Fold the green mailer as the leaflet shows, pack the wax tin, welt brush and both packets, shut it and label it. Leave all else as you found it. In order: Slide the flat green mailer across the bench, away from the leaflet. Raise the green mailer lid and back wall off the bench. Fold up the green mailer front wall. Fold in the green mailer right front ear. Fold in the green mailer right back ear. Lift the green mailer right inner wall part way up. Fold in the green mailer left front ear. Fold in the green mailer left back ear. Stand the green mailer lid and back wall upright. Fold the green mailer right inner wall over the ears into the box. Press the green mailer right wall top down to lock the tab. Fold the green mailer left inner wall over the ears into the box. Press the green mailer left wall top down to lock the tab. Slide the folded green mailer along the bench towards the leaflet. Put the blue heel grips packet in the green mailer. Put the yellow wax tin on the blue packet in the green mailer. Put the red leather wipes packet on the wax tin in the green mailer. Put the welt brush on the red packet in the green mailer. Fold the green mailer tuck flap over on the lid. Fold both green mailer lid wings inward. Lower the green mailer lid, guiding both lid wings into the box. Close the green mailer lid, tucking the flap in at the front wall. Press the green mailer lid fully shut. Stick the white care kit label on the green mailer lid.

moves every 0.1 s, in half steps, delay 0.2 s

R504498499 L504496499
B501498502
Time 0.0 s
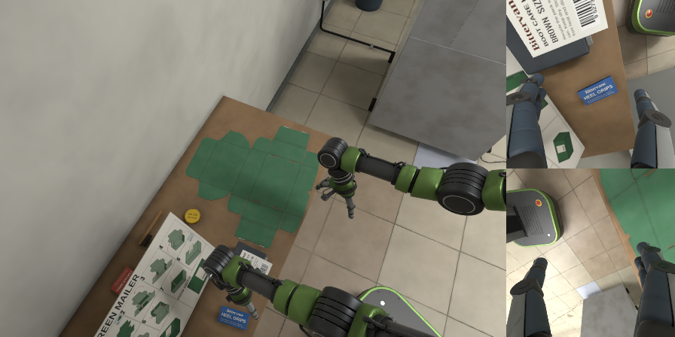C561 R564769364500600500437500577126t500425646i512574647m488574647e623686334 L482783287500600500563500422126t500575645i512426647m488426647e537687262

B505491506
B511482512
B516473518
B521466523
B525459528
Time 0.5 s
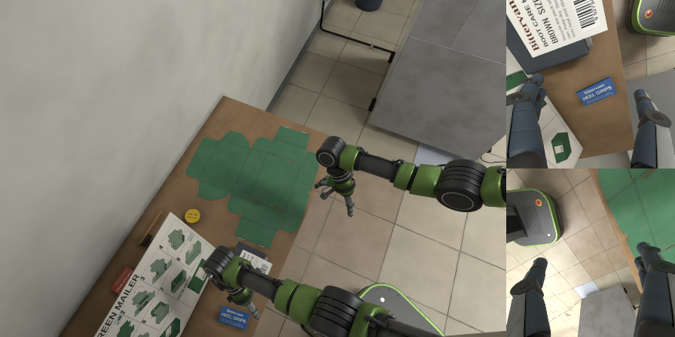C561 R563769368500600500434500575126t500425646i512574647m488574647e623686341 L483783288500600500566500425126t500575645i512426647m488426647e540687266

B529453532
B532449535
B534446538
B535444540
B536442540
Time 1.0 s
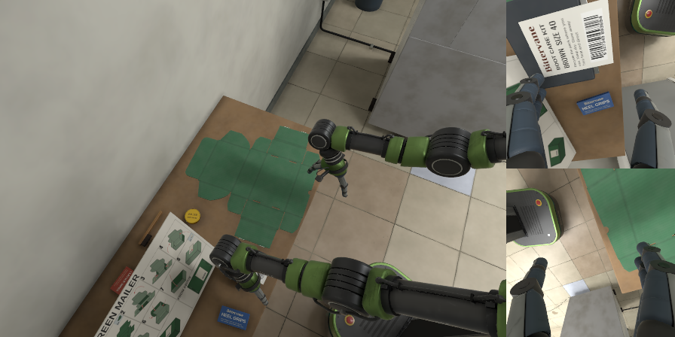C561 R558769389500600500424500565126t500425646i512574647m488574647e621686366 L489783299500600500576500434126t500575645i512426647m488426647e547687282

B536443539
B535445538
B533448536
B530452534
B526457530
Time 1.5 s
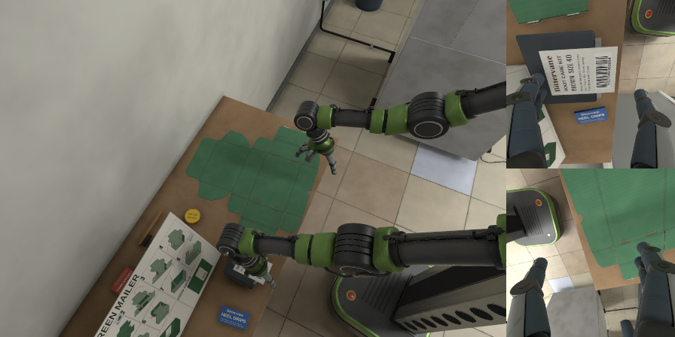C561 R549770409500600500416500554126t500425646i512574647m488574647e614686395 L494783310500600500584500446126t500575645i512426647m488426647e554687301

B522464525
B517472519
B512480514
B507488508
hold
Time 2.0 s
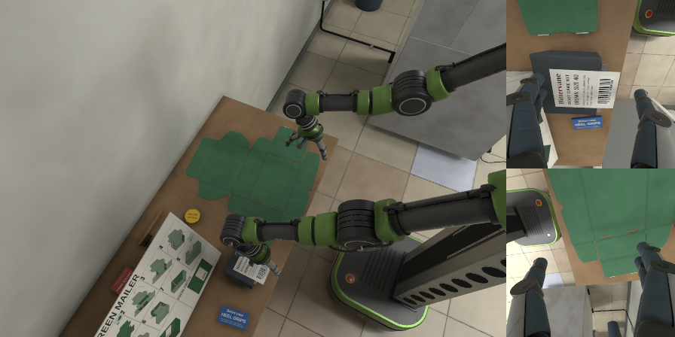C561 R543770418500600500412500548126t500425646i512574647m488574647e609686412 L496783315500600500588500452126t500575645i512426647m488426647e557687313

hold
hold
hold
hold
hold
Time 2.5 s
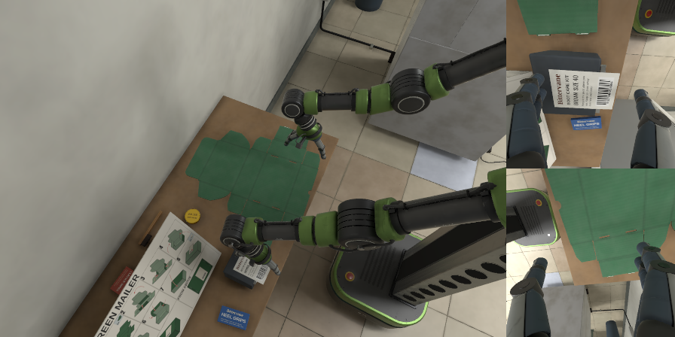C561 R542769417500600500412500547126t500425646i512574647m488574647e608686413 L496783314500600500588500453126t500575645i512426647m488426647e557687313

hold
hold
hold
hold
Lt500503499i500497499m500497499
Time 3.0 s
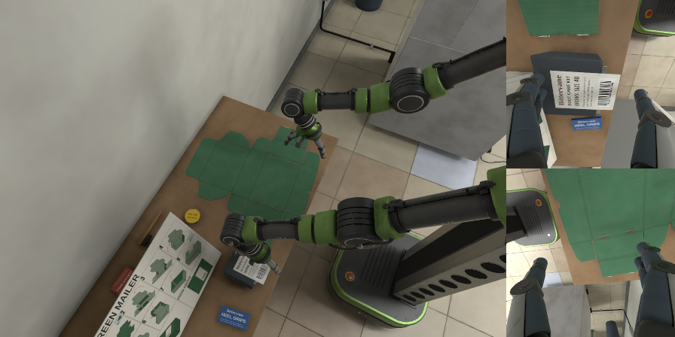C561 R542769418500600500412500547126t500425646i512574647m488574647e608686413 L496783315500600500588500453126t500575645i512426647m488426647e557687313

Lt500512494i500488494m500488494
Lt500521487i500479488m500479488
Lt500523483i500476484m500476484
Lt500517487i500482487m500482487
L504496501t500509492
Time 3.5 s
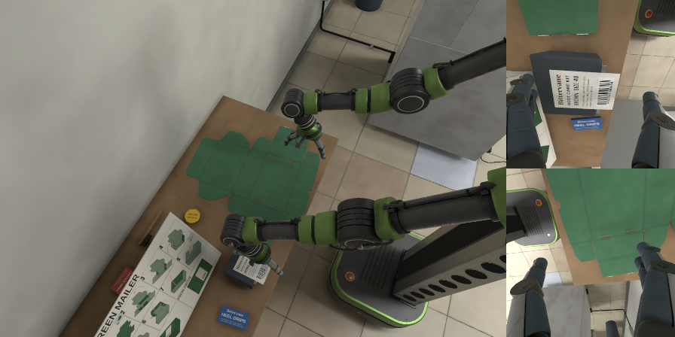C561 R542769418500600500412500547126t500425646i512574647m488574647e608686413 L496783315500600500588500453126t500597632i512404634m488404634e557687313

hold
hold
R493496511501476508500 L506482530503526503500t500497502i500502501m500502501
R485492518503452516500 L507468559504550507500t500489508i500512507m500512507
R479484524505432522500 L509456583506570511500t500487509i500513508m500513508
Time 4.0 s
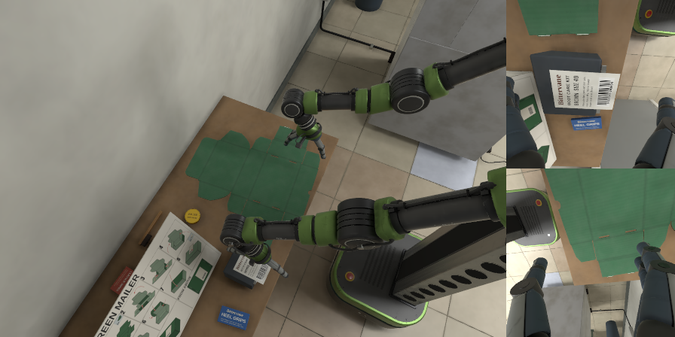C561 R541769419498600500409498542126t500425646i512574647m488574647e608686413 L495782317499600501585501448126t500600629i512400630m488400630e557687314

R480480528505424522500 L510448594506578513500t500488509i500512508m500512508
R480474528506420519500 L511444597505580515500t500491506i500511507m500511507
R480472528509418516500 L510440598503582516500t500487508i500513508m500513508
R477470527511418515500 L508438599502582518500t500488507i500513508m500513508
R475468525513418515500 L506438601500582519500t500496502i500502501m500502501
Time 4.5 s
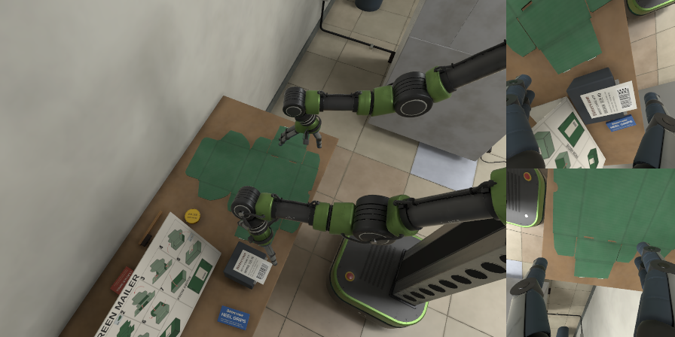C561 R537766423486599500401486497126t500425646i512574647m488574647e611689411 L496773334493600506551509415126t500584640i512417641m488417641e572697320

R475468525515418512500 L507438603500582519500t500488505i500509504m500509504
R473466526518418509500 L507436603497582518500t500499501i500501501m500501501
R472464524520418508500 L507434603496580520500t500487505i500511505m500511505
R472462522522418508500 L507436603494580521500t500502500i500501501m500501501
R471462520521418506500 L507440597494576519500
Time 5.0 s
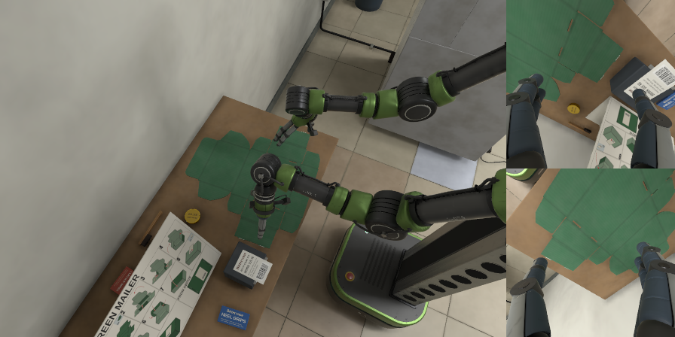C561 R531760428478598499420481443126t500425646i512574647m488574647e614692409 L497761354486598511497511401126t500573646i512426646m488426646e583702325

R468460519523420505500 L507444590493570517500
R470462516522426503500 L508454573494556515500
R473464513522432503500 L506464557496544512500t500501499
R476470510520444502500 L505478534499528509500
R483476506517456501500
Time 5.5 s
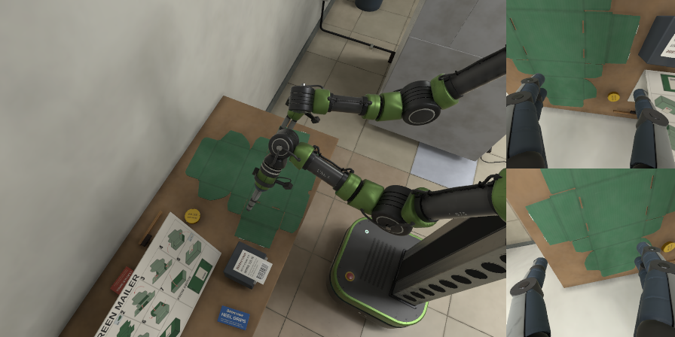C561 R524753432475597500461490409126t500425646i512574647m488574647e617694408 L498751371481597515453504412126t500575646i512427647m488427647e588703328

R490484501511472501500 L503494508
hold
R500496500 L503498501500500500500
hold
L502498499
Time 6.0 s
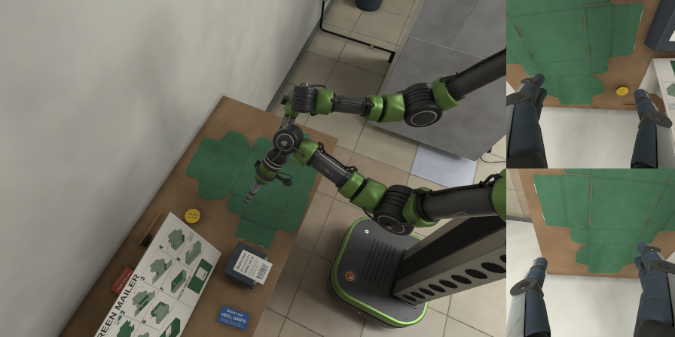C561 R521750433475597502480497402126t500425646i512574647m488574647e619695407 L498750373480597516447503415126t500575645i512427647m488427647e588703328

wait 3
R504496499 L504496499
hold
hold
R504498499
hold
hold
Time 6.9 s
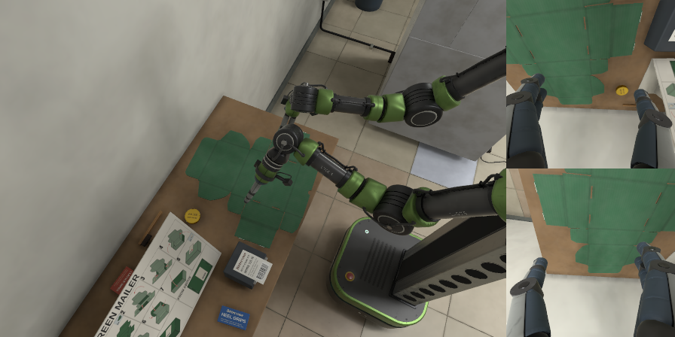C561 R522749433475597502480497402126t500425646i512574647m488574647e619695407 L498749373480597516447503415126t500575645i512427647m488427647e588703328

R504500501 L504500499
R503508501e498508501 L504508499e497508503
R503520501e498522501 L502522499e497522503
R502536499e496536501 L503536501e497536503
R502550499e496546501 L503550501e497546503
R502562499e496552501 L503562501e497552503
R502568499e498554501 L502566499e498556501
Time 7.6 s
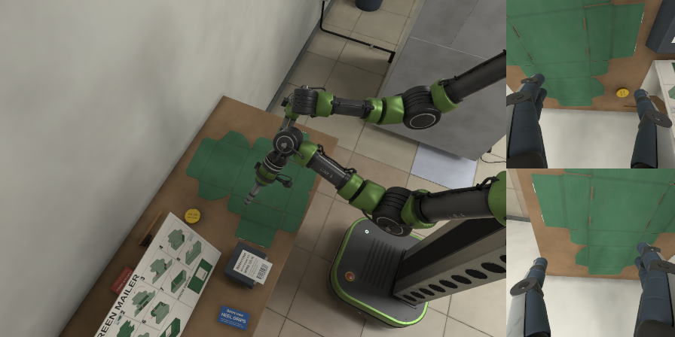C561 R522754433475597502480497402126t500425646i512574647m488574647e619700407 L498754373480597516447503415126t500575645i512427647m488427647e588708328

R504564499e498556501 L502564499e498556501
R504558499e498556501 L502558499e496556501
R504556499e498556501 L502556499e496556501
R502556499e496556501 L502556499e496556501
R503554501e496556501 L502554499e497556503
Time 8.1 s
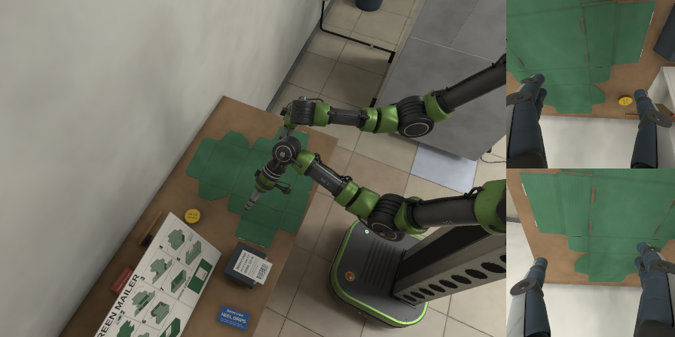C561 R522767433475597502480497402126t500425646i512574647m488574647e619711407 L498767373480597516447503415126t500575645i512427647m488427647e588719328

R503554501e496556501 L502554499e497556503
R503554501e496556501 L502556499e497556503
R502556499e496556501 L502556499e497556503
R502556499e496556501 L504556499e497556503
R502556499e496556501 L502556499e497556503
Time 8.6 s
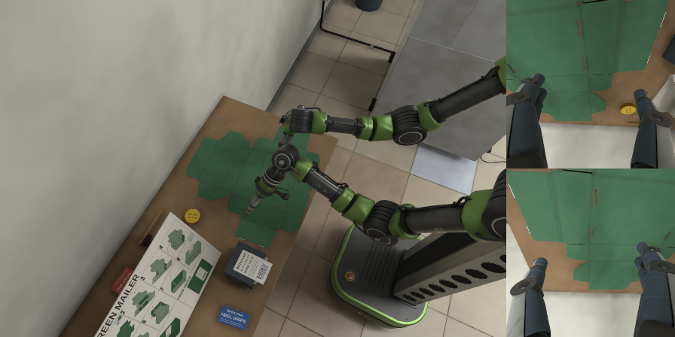C561 R522779433475597502480497402126t500425646i512574647m488574647e619723407 L498778373480597516447503415126t500575645i512427647m488427647e588731328

R502556499e498556501 L502556499e497556503
R502556499e498556501 L503556501e497556503
R502556499e498556501 L503556501e497556503
R502554499e498556501 L503554501e497556503
R502548499e498556501 L502546499e497556503
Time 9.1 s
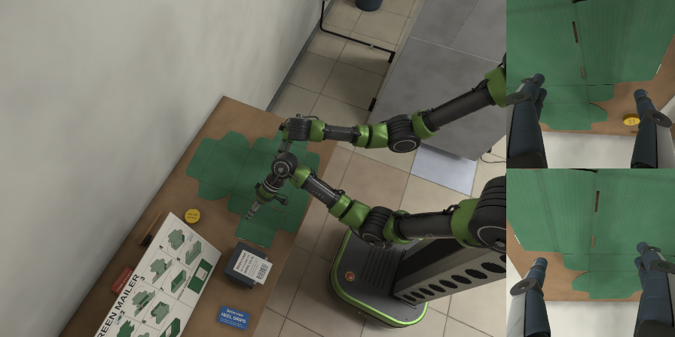C561 R522790433475597502480497402126t500425646i512574647m488574647e619734407 L498790373480597516447503415126t500575645i512427647m488427647e588742328

R502536499e498548501 L502534499e496548501
L502520499
hold
hold
hold
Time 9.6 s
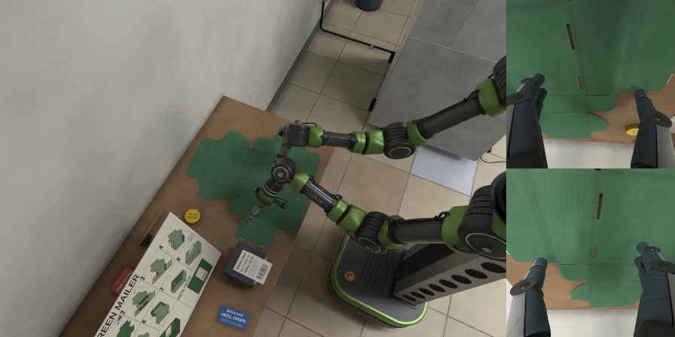C561 R522797433475597502480497402126t500425646i512574647m488574647e619743407 L498797373480597516447503415126t500575645i512427647m488427647e588751328

R500512506 L501512504
R497524511501498502500 L501524508500498500500
R496534514 L499534511
R496538514 L501538510
R497540509 L501540508500498500500
R500538506 L502538506
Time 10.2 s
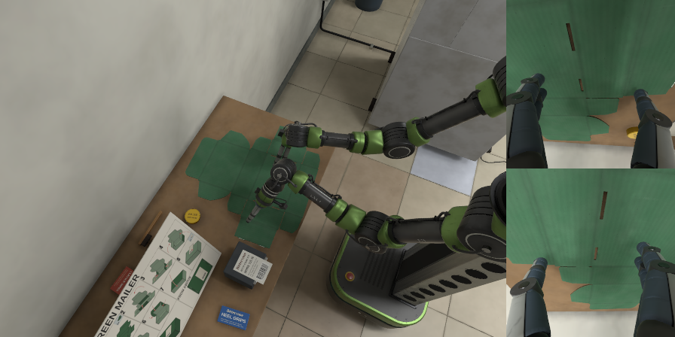C561 R521800434474597502481497402126t500425646i512574647m488574647e618742408 L498800374480597516448503415126t500575645i512427647m488427647e588750329

R501528502 L503528501
R504514501 L504516501
R515512501 L513514500500502500500
R530512503499502498500 L522514503
R556512503499506498500 L542514507498506501500
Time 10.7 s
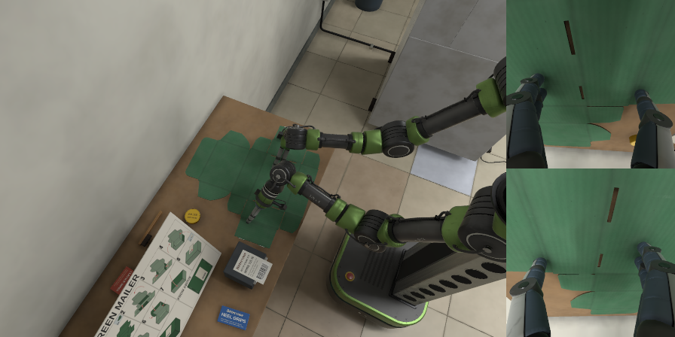C561 R521805435473596503481497402126t500425645i512574646m488574647e618742408 L498805375479597516449503414126t500576645i512426647m488427647e587750330

R582512504499510498500 L562512509497510499500
R607512504499514498500i500498501 L582512513497512499500t500495502i500505502m500503501
R624512505497516499500 L594512515497514499500t500490504i500508503m500507502
R632512504497516499500i500497502 L599512518499516498500t500487505i500511504m500509503
R634512504497516499500i500496502 L601512517499516498500
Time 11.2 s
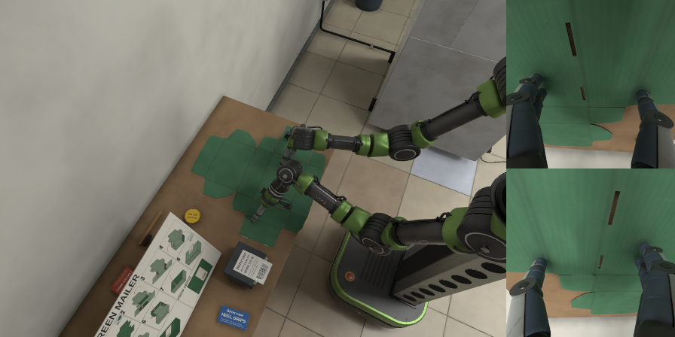C561 R532805436473596505476498403126t500424645i512576646m488574647e631750407 L506805377480596517444503417126t500577644i512425646m488428647e595753326

R627512502497516499500t500501501 L596512516499514498500
R617512503499516496500i500495502 L587514515499514498500t500492503i500507502m500499500
R596512502t500502501 L571514512t500495502i500504502m500496499
R572512501497510497500i500494502 L555514507499508498500t500497501i500503501m500495498
R547512501 L535514503t500498501i500502501m500495499
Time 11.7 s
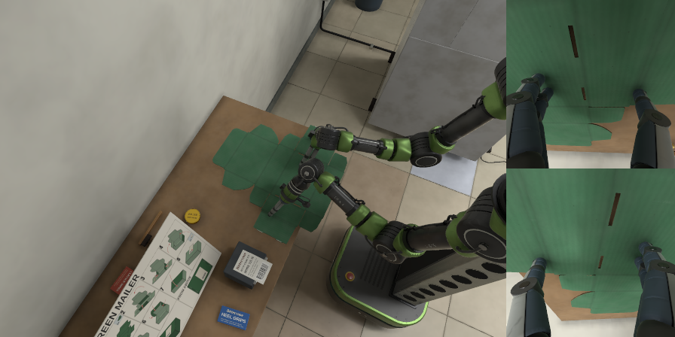C561 R555805437473596507467498406126t500424646i512576646m488574647e651757405 L523805381481596519436502423125t500573646i512427647m488434650e605757321

Ri500493502 Lt500499500i500501500m500496498
hold
Ri500493502 Lt500499500m500498499
Li500500501
Ri500492503 Lt500499501
